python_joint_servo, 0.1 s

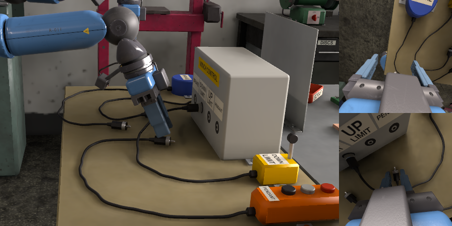R joints 10 14 84 -4 -74 9, 605 -324 901, 40 -14 -91, -33 -95 0, 27. L joints -14 28 81 0 -109 14, 581 92 981, 0 0 -100, 0 -100 0, 94. Torso joints 773. Base. Camera 414 -1226 1250, 21 92 -33, 98 -20 5
right.servo_j([0.178, 0.243, 1.472, -0.066, -1.283, 0.160])
right.gripper.move(0.027)
left.servo_j([-0.241, 0.493, 1.413, 0.000, -1.906, 0.243])
left.gripper.move(0.094)
torso.move(0.773)
base.move(0.000, 0.000, 0.000)

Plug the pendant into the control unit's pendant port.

right.servo_j([0.177, 0.234, 1.449, -0.068, -1.251, 0.163])
